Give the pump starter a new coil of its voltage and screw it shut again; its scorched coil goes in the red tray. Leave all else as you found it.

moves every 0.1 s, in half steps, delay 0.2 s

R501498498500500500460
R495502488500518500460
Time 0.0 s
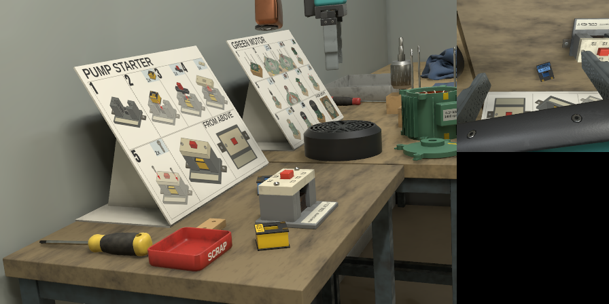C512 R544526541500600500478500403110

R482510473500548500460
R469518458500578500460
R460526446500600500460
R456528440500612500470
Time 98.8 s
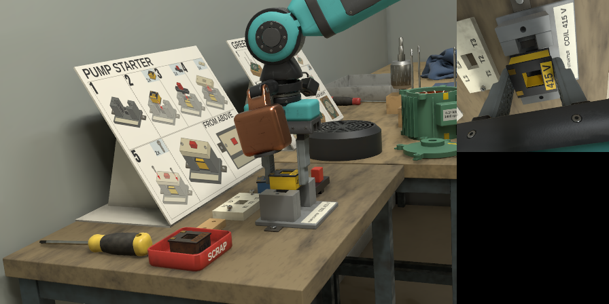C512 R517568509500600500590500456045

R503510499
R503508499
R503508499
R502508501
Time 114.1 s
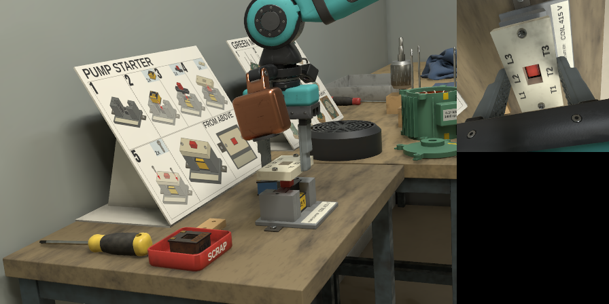C512 R517562508500600500590500456055

R502510501
R502510501
R501508498
R501508498
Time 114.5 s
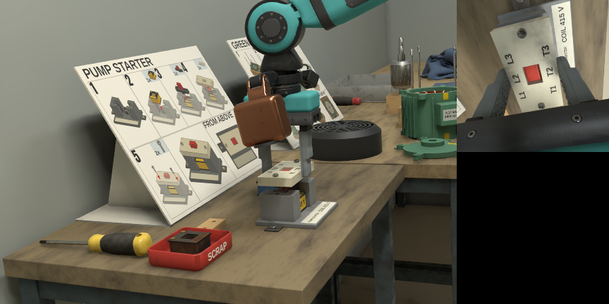C512 R518565508500600500590500456055

R501510498
R502510501
R502508501
R503504499
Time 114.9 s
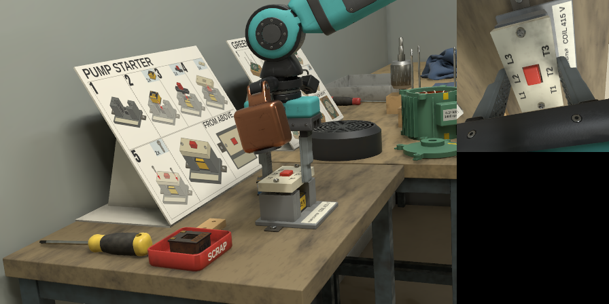C512 R518567508500600500590500456055

hold
R503496499
hold
hold
R500498500
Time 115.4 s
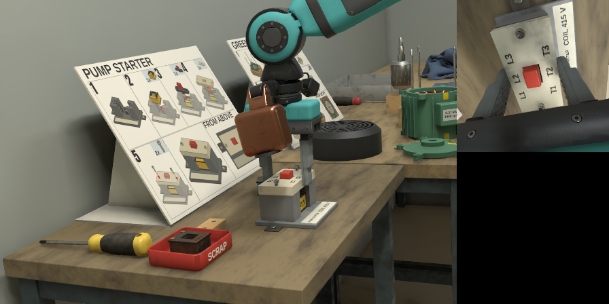C512 R518568508500600500590500456055

hold
hold
R503498499500500500515
hold
hold
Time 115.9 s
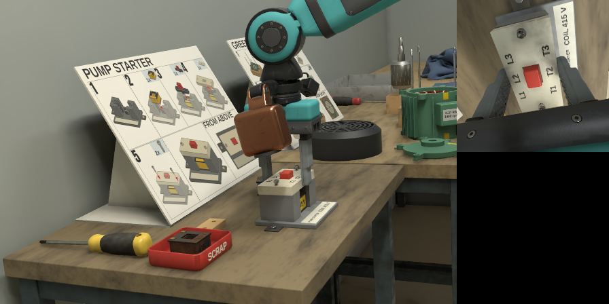C512 R517568508500600500590500456055

hold
R500492500
R500476500
R502458501502498501500
R504448504502488501500
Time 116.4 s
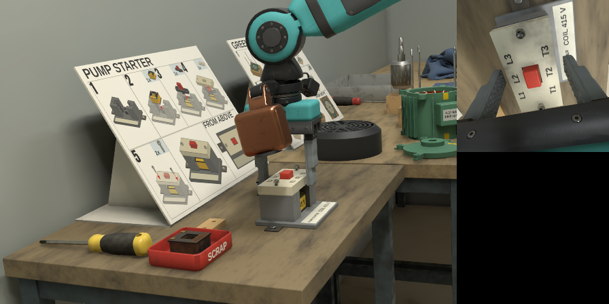C512 R518568508500600500590499456070

R508452511500470500500
R513470522500436500500
R519484534500406500460
R522494542500388500460
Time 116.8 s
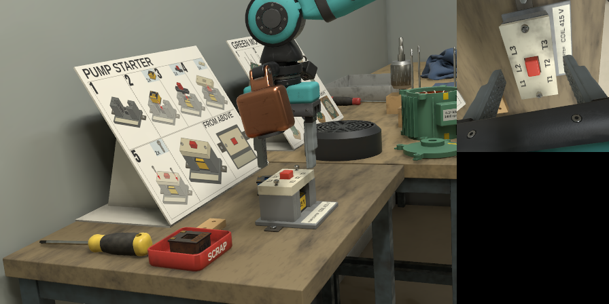C512 R518560509500600500593500463070

R522500542500384500460
R519510534500382500471
R513520522500390500500
R508526511501416498500
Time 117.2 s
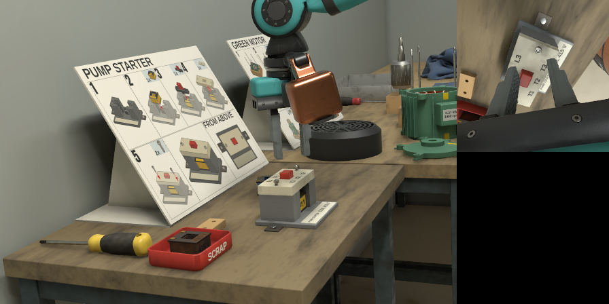C512 R521559516500600500597500525026

R503524504501448498500
R502514501502476501500
hold
hold
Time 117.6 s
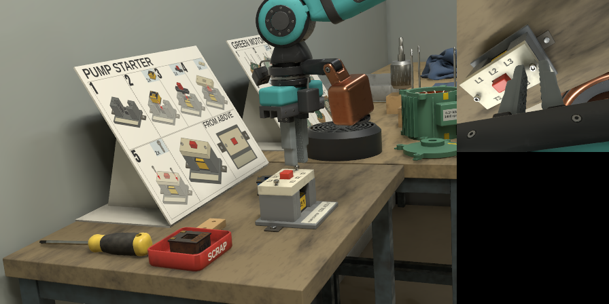C512 R523563519500600500569500573016

hold
R501498498500508500484
R501498498500546500500
R503498499500590500500
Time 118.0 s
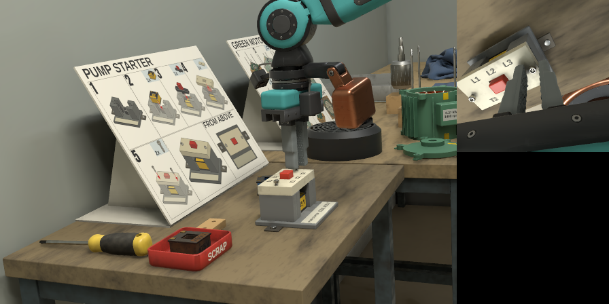C512 R523564519500600500566500575016

R503498499500622500500
R503498499500632500500
R503498499498634499500
R501498498500634500500
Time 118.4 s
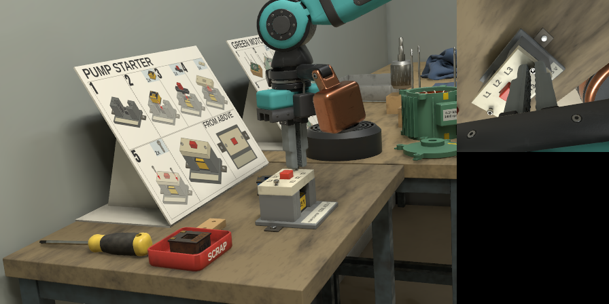C512 R523564519500600500592500539007

R501498498500634500500
R501498498500634500500
R503498499499634502500
R503498499501634503500
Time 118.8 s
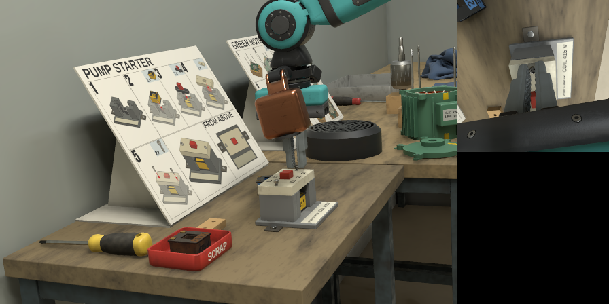C512 R523564519501600500591500458007

R503498499502632501500
R503498499500632500500
R503498499500634500500
R503498499500634500500
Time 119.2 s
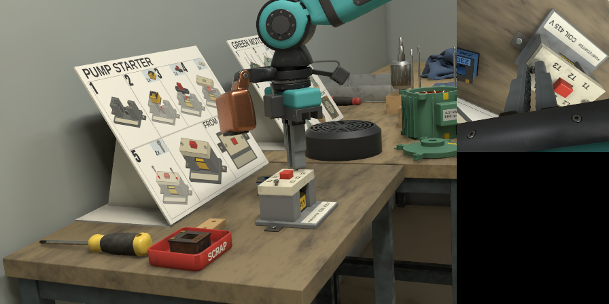C512 R523564519500600500529500404007

R503498499500634500500
R503498499500632500500
R503498499501634498500
R503498499501634498500
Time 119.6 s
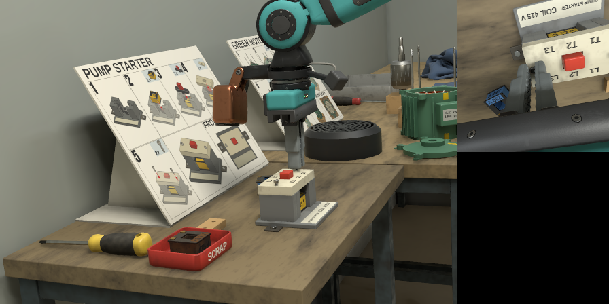C512 R523564519500600500448500414007

R503498499501634498500
R503498499501632498500
R503498499501632498500
R503498499501634498500
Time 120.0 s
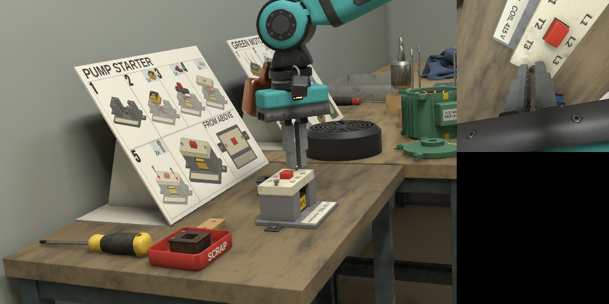C512 R523564519500600500402500481007

R503498499500634500500
R503498499500634500500
R503498499500634500500
R503498499498626499500
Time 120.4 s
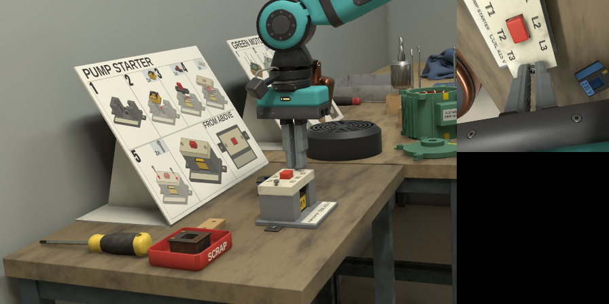C512 R523564519500600500420500560007

R503498499498586499500
R503498499498542499500
hold
hold
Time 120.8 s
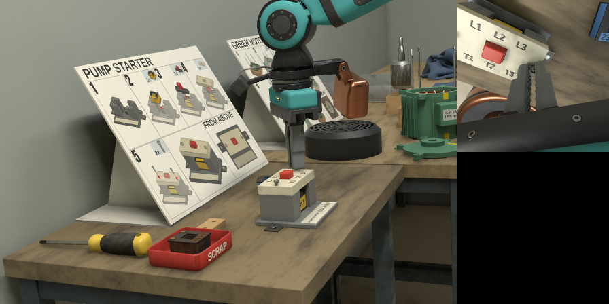C512 R523564519500600500483500599007

hold
R503498499501454498510
R503498499501410498507
R501498498500378500500
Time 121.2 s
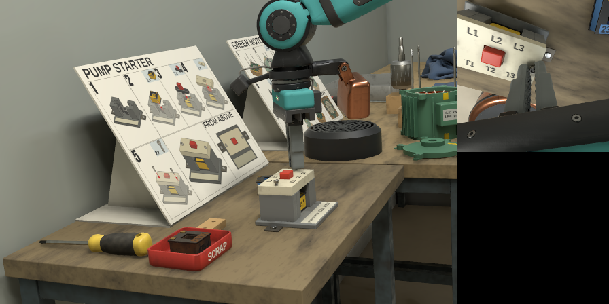C512 R523564519500600500488500599007

R500498500500372500500
R500498500500370500500
R503498499500372500500
R503496499499372502500
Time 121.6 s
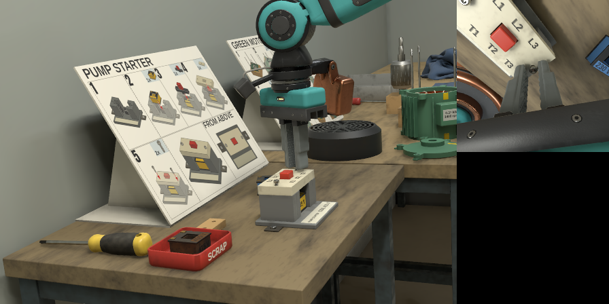C512 R523564519500600500432500573014

R503496499499372502500
R500496500499372502500
R500498500502372501500
R501498498502372501500
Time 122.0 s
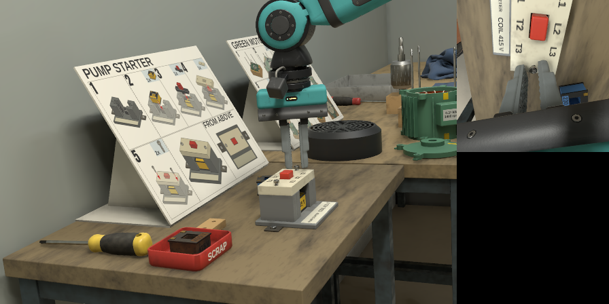C512 R523564519500600500400500501014

R503498499500372500500
R503498499499372502500
R502498501499372502500
R503498499499372502500
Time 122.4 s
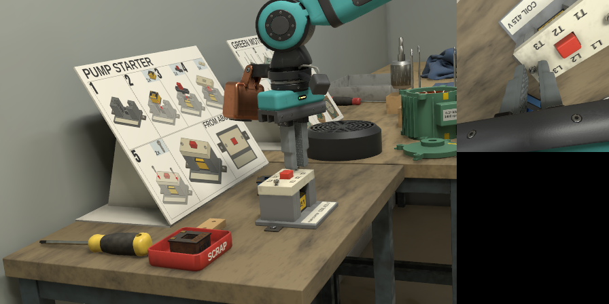C512 R523564519500600501430501429014

R503496499500372500500
R501498498500372500500
R500498500500370500500
R500498500500370500500
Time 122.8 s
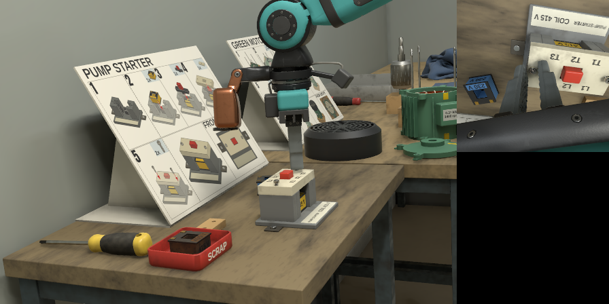C512 R523564519500600500503500400014

R502498501500372500500
R503496499500372500500
R503498499498372499500
R501498498498372499500
